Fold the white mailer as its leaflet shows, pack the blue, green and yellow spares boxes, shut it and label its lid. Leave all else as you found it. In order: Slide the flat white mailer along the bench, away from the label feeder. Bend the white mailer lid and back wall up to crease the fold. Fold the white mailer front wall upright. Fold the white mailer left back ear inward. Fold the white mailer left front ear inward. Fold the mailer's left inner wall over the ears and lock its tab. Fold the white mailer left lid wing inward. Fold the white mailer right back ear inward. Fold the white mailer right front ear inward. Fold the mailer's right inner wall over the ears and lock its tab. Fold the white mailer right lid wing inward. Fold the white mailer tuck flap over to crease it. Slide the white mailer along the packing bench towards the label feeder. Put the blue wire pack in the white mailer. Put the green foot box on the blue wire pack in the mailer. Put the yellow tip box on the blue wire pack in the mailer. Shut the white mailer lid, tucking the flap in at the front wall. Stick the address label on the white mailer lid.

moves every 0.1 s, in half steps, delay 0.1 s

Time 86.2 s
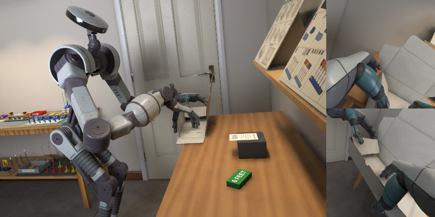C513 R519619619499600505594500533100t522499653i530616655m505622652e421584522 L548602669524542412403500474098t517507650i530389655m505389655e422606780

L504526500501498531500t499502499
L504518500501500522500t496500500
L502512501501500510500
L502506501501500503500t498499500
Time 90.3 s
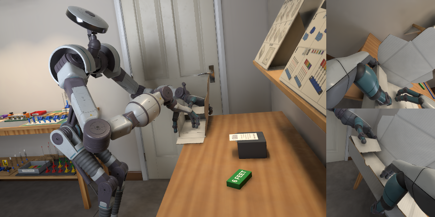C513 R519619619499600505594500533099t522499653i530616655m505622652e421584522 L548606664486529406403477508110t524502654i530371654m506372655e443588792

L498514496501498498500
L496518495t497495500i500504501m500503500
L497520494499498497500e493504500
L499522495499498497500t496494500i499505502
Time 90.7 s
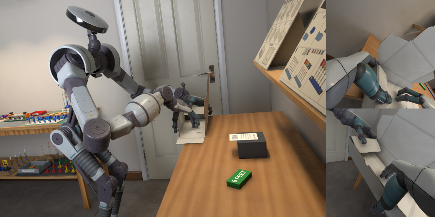C513 R519619619499600505594500533099t522499653i530616655m505622652e421584522 L548606663487530406403478506106t527499654i531373654m507373654e443588792

L500524496499500497500t495493500i499507502m499505500
Lt493492500i499508502
Lt492491500i499509502m499505500
hold
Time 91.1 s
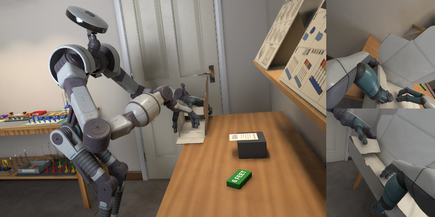C513 R519619619499600505594500533100t522499653i530616655m505622652e421584522 L548607663488530405402479506102t530497654i531375655m507374654e443588792

Lt492490501i499508502m499505501
Lt492489501i499508502
L499520495498500499500m499505501
L497520494499498497500t492488500i499509502
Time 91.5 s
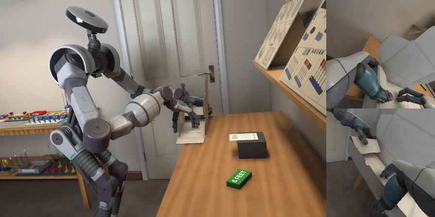C513 R519619619499600505594500533100t522499653i530616655m505622652e421584522 L548607663488530405402479505100t531496654i531376655m506375655e442588792

L498520492499496497500t492487500i499510502m499506500
L499520490499496497500t492486500
L500520493502490497500t491490500
L498520499504484498500t491495500i499505501m500503500
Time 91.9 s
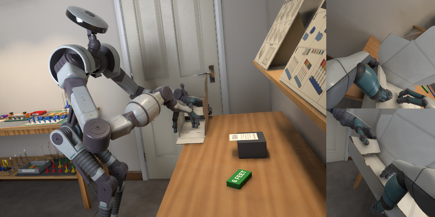C513 R519619619499600505594500533099t522499653i530616655m505622652e421584522 L549607663493532405402480501093t531491654i531378656m506377655e441591791

L498518503506478497500t491500500i499502500m500501500
L499516509507474495500t491503500i499500500m499500500
L500516512510470494500t490505500i499498500
L499514513510470494500t490501499i500502499m500504500
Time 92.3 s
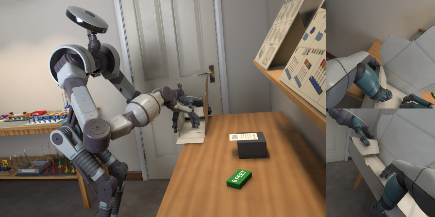C513 R519619619499600505594500533099t522499653i530616655m505622652e421584522 L549608665508538408403481483095t531493654i530378656m506377654e431602783

L498514511507476492500t490510499m500505500
L499514506503486495500t488511498i500503499
Lt487512498
Lt485508498i500501500
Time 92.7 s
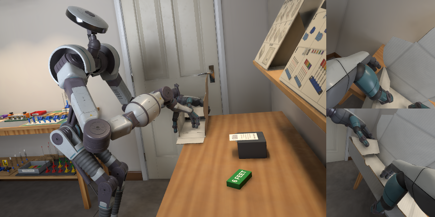C513 R519619619499600505594500533099t522499653i530616655m506622652e421584522 L549608667519541411406483472100t529502653i530382655m506382654e424609775

Lt484505498
R504504500500500500500 L504504500500500500500t484503498
Lt484501498
Lt485499499
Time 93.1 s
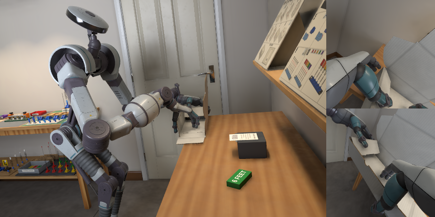C513 R520619619502600505594496533097t522499653i530616655m506618654e420585522 L550607666519542411406481471105t521508652i530382655m506382654e425609775

Lt489497500
Lt490496500
R500508500499500509500 L501514503t491495500
R497522498498500515500 L500522504498502492500t491494500
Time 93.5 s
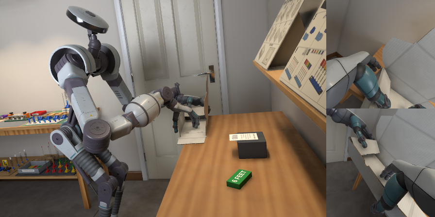C513 R520619619500600505594499533097t522499653i530616655m506618654e421584522 L550607666519542411406481471104t520506653i530382655m506382654e425609775

R492534498498502520500 L497528505497502489500t491494499
R492538498499502518500 L499528506t491493499
Lt487494499
Rt500499500m500497502 L502524504t484497499
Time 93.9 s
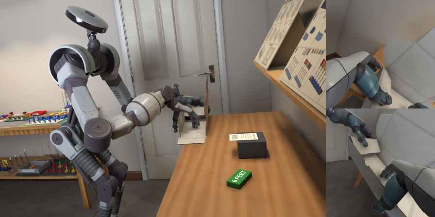C513 R520619619497600505594501533099t521500653i530617655m506621652e422584522 L549608667520541411406483471099t526501653i530382655m506382654e424610775

Lt483497499
Rm500497503 Lt482497499
Lt489495499i500502500m500502500
Ri499500500 L500524504493496492500t493493500i500506500m500506500
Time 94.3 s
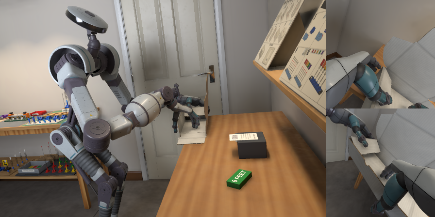C513 R519619619498600505594500533100t521499653i530617655m506621652e422584522 L549608667520541411406482471098t527501653i530383655m506382654e424610775

L496524507491490492500t494490500i500509500m500509500
Rm500496504 L494522506492492493500t492488500i500510500m500511500
Ri500501499m500495504 L498520503497494494500t490488500i500510500m500511500
Rm500494505 L501518503499496495500t489489500i500510500m500511500
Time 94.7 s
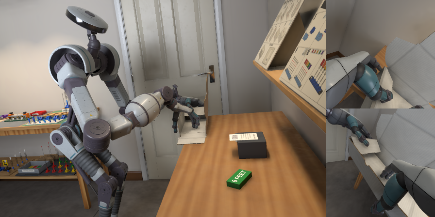C513 R519619619498600505594500533100t521499653i529617655m506621652e422584522 L548608668525538411408481466077t533492654i530395655m506394654e418614770

L501520503500498496500t489489500i500511500m500511500
Rm500494505 L499520502500498496500i500499500m500505500
Rm500494504 L499518502499498497500t488490500m500504500
Ri500500501m500494504 L497518501499498497500t488490500
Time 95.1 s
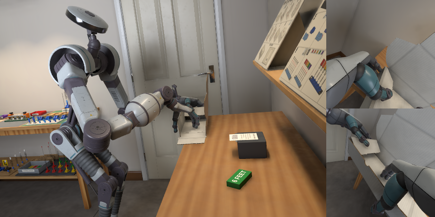C513 R520619619499600505594500533100t521499653i530618654m506620654e422584522 L547608668528539412409481463066t533487654i530397655m506404655e416615767

L499518502500498496500t488496500i500506500m500503500
Rm500493503 L498518503500498496500t489496499i500508499
L498518503499496497500t489496499i500508499m500503499
L496518502499496497500
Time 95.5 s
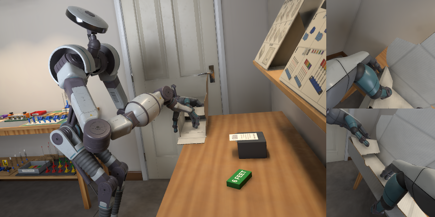C513 R520618619499600505594500533099t521499653i530618655m506619654e422584522 L546608668530540413410480460059t534484654i530402654m506407654e414617765

L496516502500496496500i500504500
L495516501499498497500m500501500
Rm500493503
L497516501498504499500t488497499i500505500m500503500
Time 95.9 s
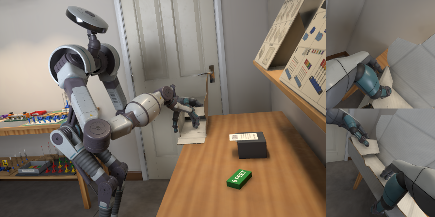C513 R520618619499600505594500533099t521499653i530618655m506619654e422584522 L545609668532541414412479457055t534481653i530403654m506409654e412619762

L498516499498506499500t488497500
L499516497497510498500t488497500
L500516496495514497500
L501516494495518497500m500502500
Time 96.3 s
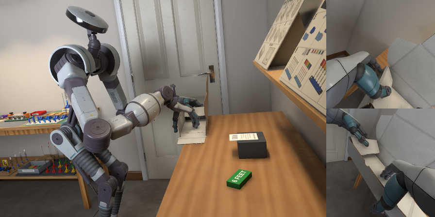C513 R520618619499600504594500533099t521499653i530618655m506619654e422584522 L545608668530540413411478460055t534481654i529402654m506410654e413617764

L501516491495518497500
hold
L501518491
Rm501493503
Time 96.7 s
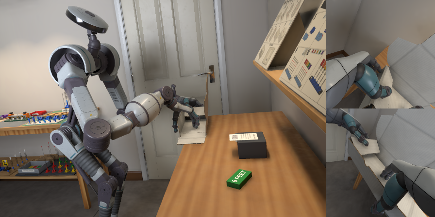C513 R520618619499600504594500533099t521499653i530618655m506619654e422584522 L545608668528540413410478462056t534482654i529402654m505409654e414616766

hold
hold
Rm500492503 L499516486
L498516483
Rt500499500 L496514479
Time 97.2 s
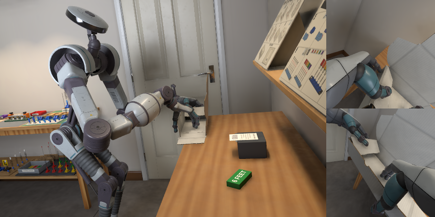C513 R520618619499600504595500533099t521499653i530618655m506618655e422584522 L545608668528540413410478461056t534482654i529401654m505409654e414616766

L495514476495514497500e511482529
hold
hold
hold
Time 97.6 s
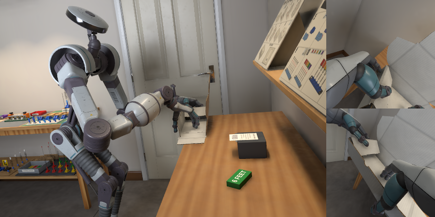C513 R520618619499600504595500533100t521497653i530618655m505618655e422584522 L545608668528540413410478461057t534481654i529400655m505407654e414616766

L496514479506510497500
Rt500501500m501493502 L494512478516508496500
L495510481525510496500
L496510486532514497500
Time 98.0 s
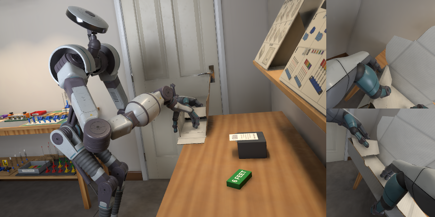C513 R520619619499600504595500533100t522498653i530618655m506618654e422584522 L544608666529550418410483459055t531479654i529400655m505407654e417617765

L500510488534514497500
L499510490537512496500
Rt499501501 L499510490537508496500t492501499
L500510493537508496500t492502500i501508500m500499501
